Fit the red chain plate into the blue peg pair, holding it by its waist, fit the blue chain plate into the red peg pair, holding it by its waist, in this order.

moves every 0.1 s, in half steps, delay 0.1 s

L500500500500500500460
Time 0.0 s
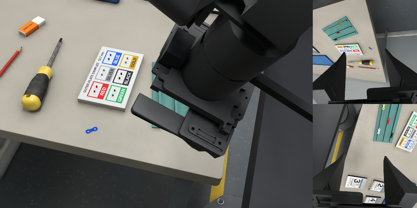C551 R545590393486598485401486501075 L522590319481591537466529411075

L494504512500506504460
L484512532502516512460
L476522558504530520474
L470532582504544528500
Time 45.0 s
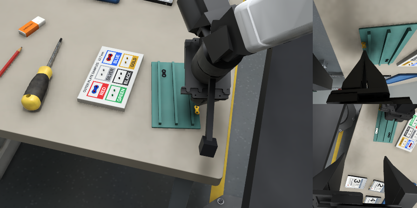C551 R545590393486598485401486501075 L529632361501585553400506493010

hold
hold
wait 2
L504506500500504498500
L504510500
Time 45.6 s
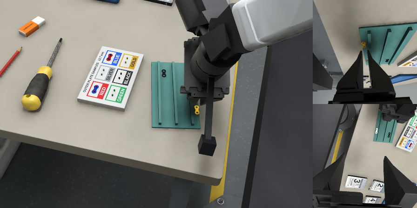C551 R545590393486598485401486501075 L529632361502585553400506493010

L502514502502504500500
L502514502502504500500
L500514502
L500510502502504500500
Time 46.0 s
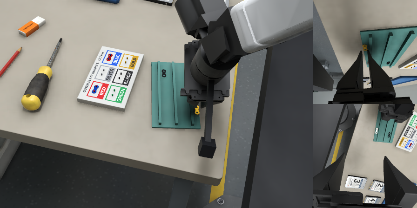C551 R545590393486598485401486501075 L530634361503585552400507494010

L500508504
hold
L500504504
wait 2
L500504504502502500497
hold
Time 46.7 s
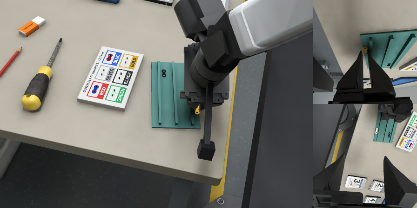C551 R545590393486598485401486501075 L530634361503585552400507494010

hold
hold
L504504496
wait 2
L504494492
L506484490496502496500
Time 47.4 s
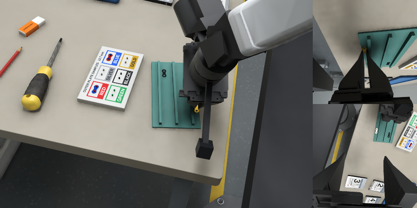C551 R545590393486598485401486501075 L529634362503585553400507495006

L502482486494502486500
L498484484494502476500
L494492486494502470500
L496500486496504466500
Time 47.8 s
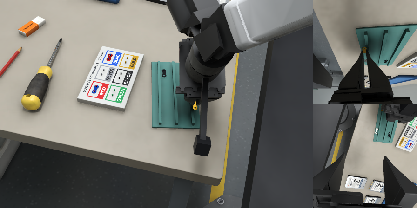C551 R545590393486598485401486501075 L527631361507585553401512493006

L500502492498506470500
L500500496502506476500
hold
hold
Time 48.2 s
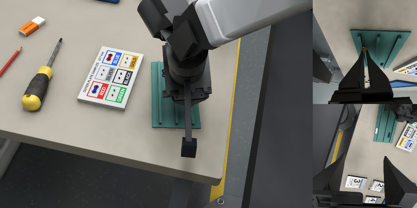C551 R545590393486598485401486501075 L525632360516584553403523493006

hold
hold
hold
L504500500
hold
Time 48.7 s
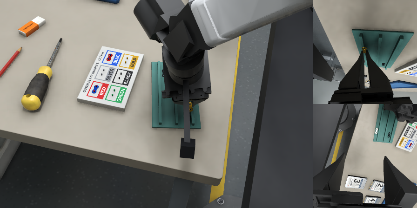C551 R545590393486598485401486501075 L526632360518583553403525494006

hold
L502504498
L502506498498500498500
L502506498
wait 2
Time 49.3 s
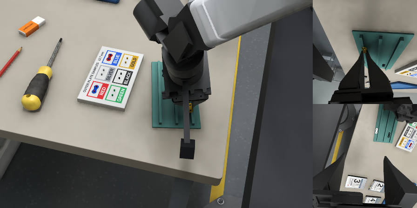C551 R545590393486598485401486501075 L526632360519583552403525494006

hold
L502502500500500500520
hold
hold
hold
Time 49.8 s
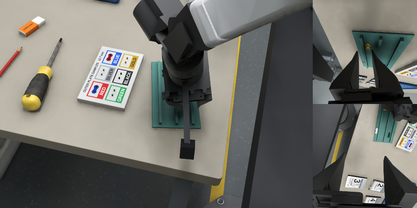C551 R545590393486598485401486501075 L526632360519583552403526494026

hold
hold
L500496494500500494497
L500494490498502490500
L500492488500502488497
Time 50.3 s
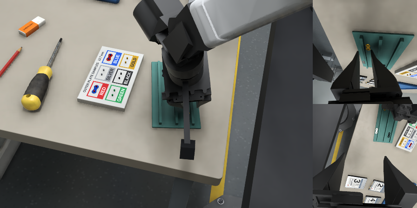C551 R545590393486598485401486501075 L526632360519583552404526493023

L500494490500504488500
L504498492500504490497
hold
L506500498502504494497
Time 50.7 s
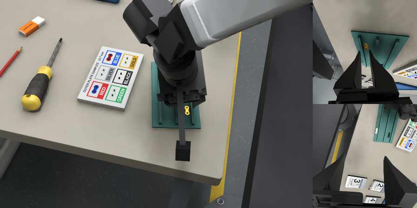C551 R545590393486598485401486501075 L525631359522582552405530494017

L506500498
L504500498502502498497
hold
L504500498500502498497
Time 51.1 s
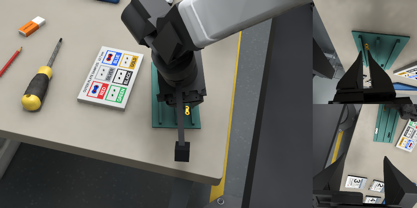C551 R545590393486598485401486501075 L525631358523582552405531494011

hold
L502498500500502498497
hold
hold
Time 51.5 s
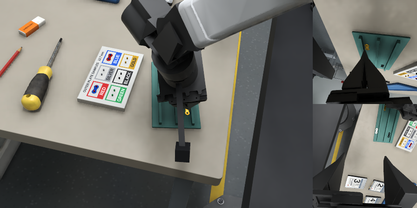C551 R545590393486598485401486501075 L525631359523582552405531494000

L502506502502502500500
L502510504504504500500
L502514504
hold
L500506506504502500500
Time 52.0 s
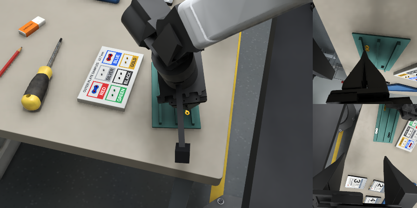C551 R545590393486598485401486501075 L525633358524582552405531495000

hold
L500502504
hold
hold
L500504502500500500500
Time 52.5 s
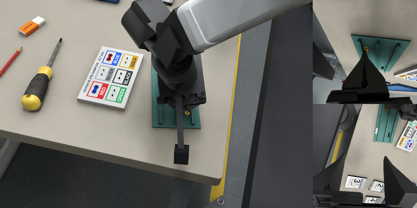C551 R545590393486598485401486501075 L525633359524582553405531495000

L500508502498498502500
L498510500498496502500
L494510498
L492508498
hold
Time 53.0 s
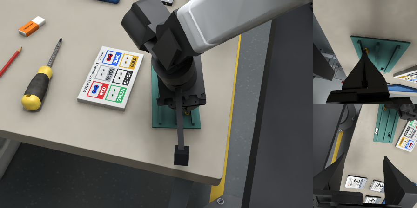C551 R545590393486598485401486501075 L525634358523582552405531494000

hold
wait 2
L496506500498498500500
L492506500
L486506500
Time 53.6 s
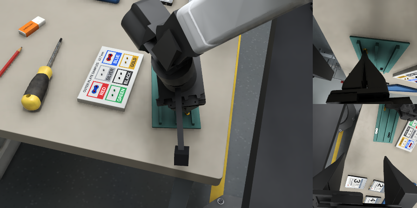C551 R545590393486598485401486501075 L525634359523582553405531494000

L484504500
L482504500
L482504500
L482504500
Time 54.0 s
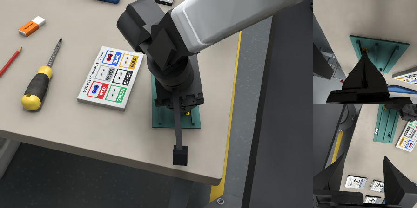C551 R545590393486598485401486501075 L524634359525582552406533493000

hold
hold
hold
hold
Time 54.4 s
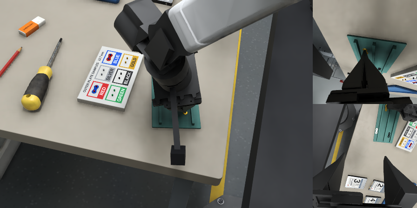C551 R545590393486598485401486501075 L523634359524582553406533493000

L494494500500504508500
L498486504502506512500
L496480512502504526500
L492478516504500536500
L490486516502498542500
L484492514500494542500
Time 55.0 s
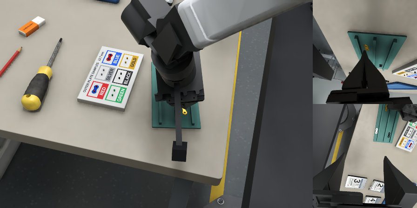C551 R545590393486598485401486501075 L525631360519583553403524496000

L482496508498492536500
L482500502496492530500
L484500500
hold
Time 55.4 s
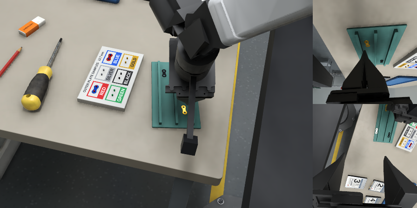C551 R545590393486598485401486501075 L524631361505585552400509496000

hold
hold
hold
hold
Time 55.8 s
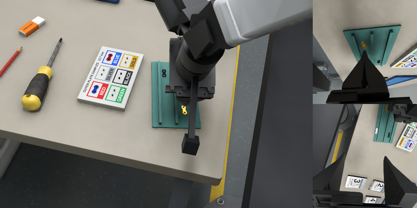C551 R545590393486598485401486501075 L523631361501586551400505494000

hold
R502498506 L500494520502498508500
R504496514 L504490540502498514500
R510492528 L510482566502498524500
R518488540 L510476582502494532500
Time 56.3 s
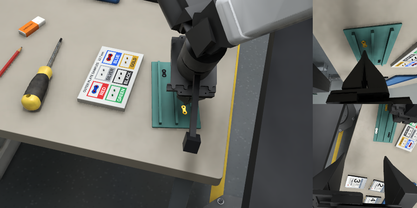C551 R545590394485598485401485502075 L525630363500586551400503495000

R526484552 L510476588502492536500
R532484558 L504480586502490536500
R534484558 L500494572502488532500
R534484554 L494506554502488526500
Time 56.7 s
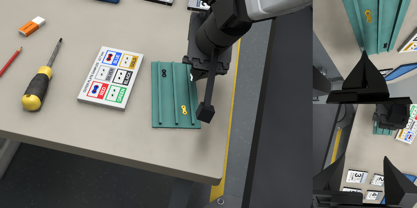C551 R546588402483598486401484505075 L528627376488585552401488497000

R530486542 L492518526500490518500
R526488528 L492522508498492512500
R520492514 L492516500
hold
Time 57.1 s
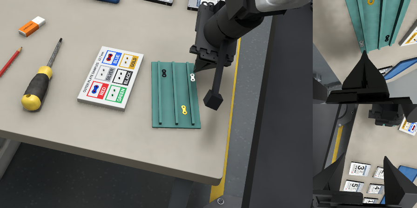C551 R549586409484598486401485504075 L529630380480584551402480494000

L494506500
hold
hold
hold
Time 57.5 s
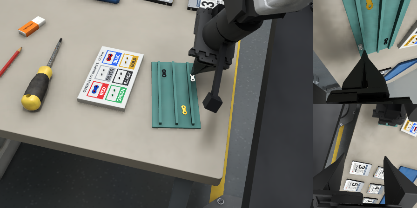C551 R550586410485598486401486502075 L528631380478584550403479494000

L502504508504498498500
L504510512506500496500
L506514510
L508516508506500496500
L506514506
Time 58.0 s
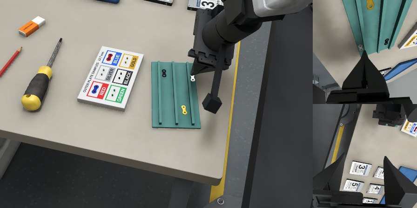C551 R550586410485598486401486502075 L528632381479583551402479494000

L504512504
hold
L502504506502500498500
hold
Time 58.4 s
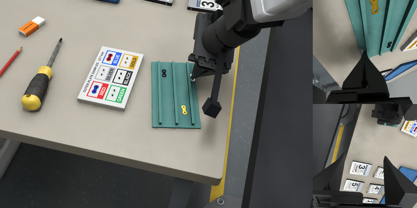C551 R550586410485598486401486502075 L529634380479583552402480494000

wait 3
L500502502502498498500
L498504500
L502504502
L506506502502500498500
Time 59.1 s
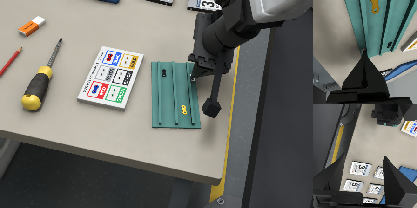C551 R550586410485598486401485502075 L528634380479583552402480493000

L508504504
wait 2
L504504502
hold
L506504502
L510504502
L512504502
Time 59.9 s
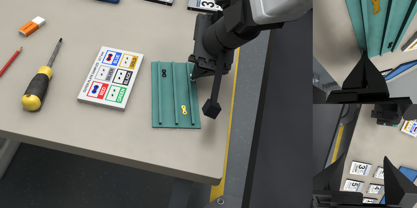C551 R550586410485598486401485502075 L529634381480583552402480494000

L512504500
hold
L510502500
hold
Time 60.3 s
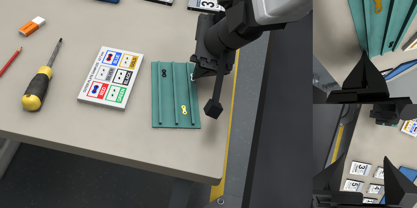C551 R550586410485598486401485502075 L530634381479582552402479494000

hold
L504494494498498494500
L500488488494498490500
L502486488494498478500
L508490492494500466500
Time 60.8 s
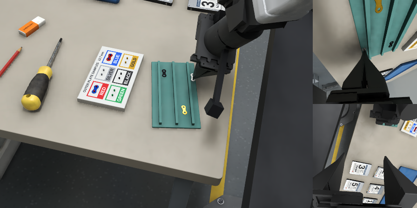C551 R550586410485598486401485502075 L529633381480583552402481493000

L512496496496500458500
L516500500498502456500
L520502502500502460500
L520502504502502466500
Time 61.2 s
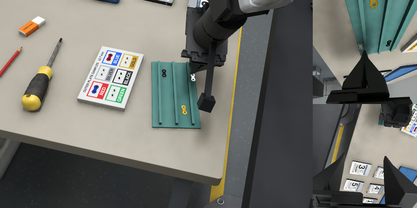C551 R550586410485598486401485502075 L528631382493585552400497492000

hold
hold
L512502500500502490500
hold
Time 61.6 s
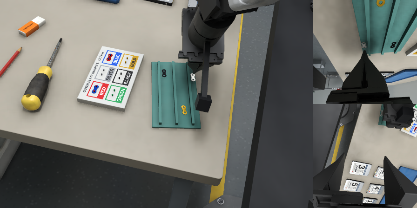C551 R550586410485598486401485502075 L529631382501585553400505493000

L506502498
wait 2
L500498502500500512500
L494494506502502528500
L490494504502500540500
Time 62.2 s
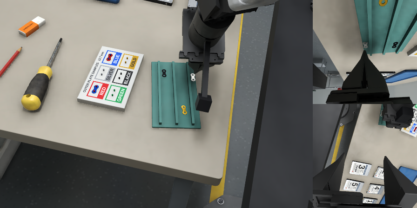C551 R550586410485598486401485502075 L530631382501585553400505494000

L484494502500500548500
L478500500500498544500
L478508498498498536500
L480510496498498526500
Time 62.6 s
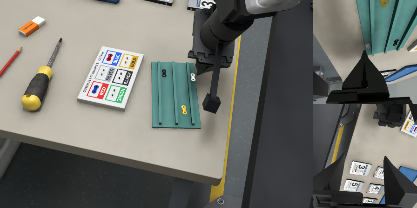C551 R550586410485598486401485502075 L531632381487585552401488495000

L484508498498498518500
hold
L490504500
hold
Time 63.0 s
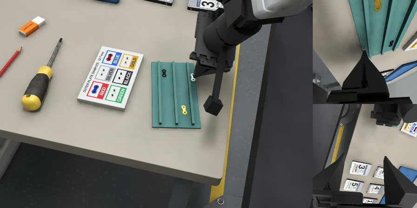C551 R550586410485598486401485502075 L530633381480584550402480494000

hold
hold
L494498502502500504500
L494496502504500504500
hold
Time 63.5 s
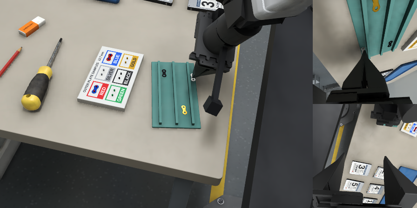C551 R550586410485598486401485502075 L529633381479584551402479494000

L494494504504500504500
hold
hold
hold
hold
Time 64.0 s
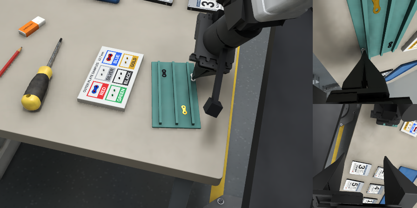C551 R550586410485598486401485502075 L529633381479583551402479493000

L494494506504500502500
L496496506506502500500
L500502506504502500500
L506508504502504500500
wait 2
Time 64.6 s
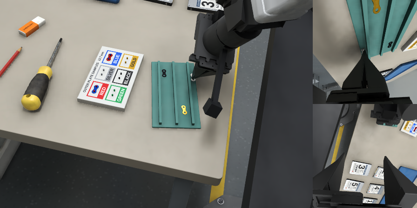C551 R550586410485598486401485502075 L529634381479583552402479494000

L502504502
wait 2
L506504502
L508504502
L510504502
L510504502500502498500
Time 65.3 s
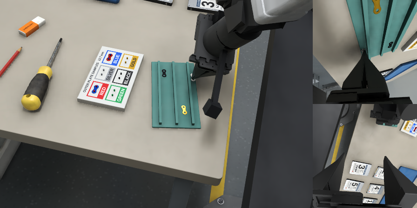C551 R550586410485598486401485502075 L530634381479583552402479494000

L508502502
hold
L508502500
hold
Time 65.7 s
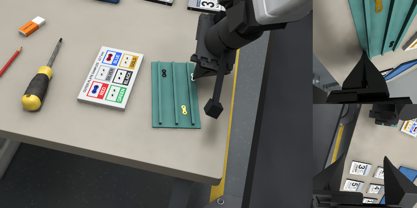C551 R550586410485598486401485502075 L530634381479583552402479494000

hold
hold
hold
L502494494498498496500
